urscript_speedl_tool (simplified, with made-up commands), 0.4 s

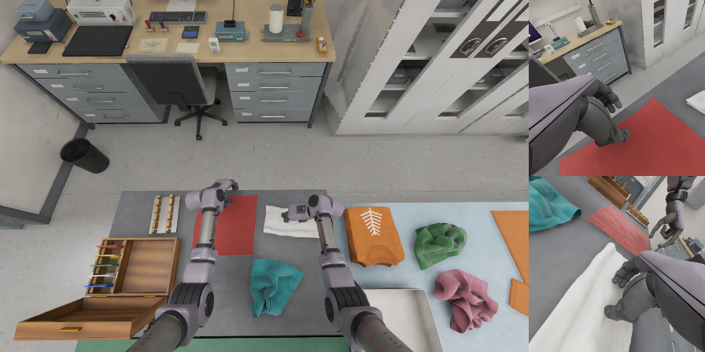R 132 919 198, -2 100 0, -100 -2 10, 43, tips 15 18 125, 23 76 125, 5 76 126, -11 40 66, -27 37 59. L -140 875 303, 28 96 -7, -22 -1 -98, 40, tips 15 -19 124, 23 -74 125, 5 -74 125, -11 -40 67, -27 -38 59. Base. Camera 1737, 0 91 41, 100 0 0

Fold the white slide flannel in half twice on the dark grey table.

right: speedl(in_tool([0.002, 0.000, 0.010, 0.00, 0.00, 0.00]), a=5)
right: rq_move(139)
right: set_thumb([0.003, -0.001, 0.000])
right: set_index([0.000, 0.000, 0.000])
right: set_middle([0.000, 0.000, 0.000])
right: set_ring([0.000, 0.000, 0.000])
right: set_little([0.000, 0.000, 0.000])
left: speedl(in_tool([0.000, 0.000, 0.000, 0.00, 0.00, 0.00]), a=5)
left: rq_move(150)
left: set_thumb([0.000, 0.000, 0.000])
left: set_index([0.000, 0.000, 0.000])
left: set_middle([0.000, 0.000, 0.000])
left: set_ring([0.000, 0.000, 0.000])
left: set_little([0.000, 0.000, 0.000])
set_base([0.000, 0.000, 0.000])
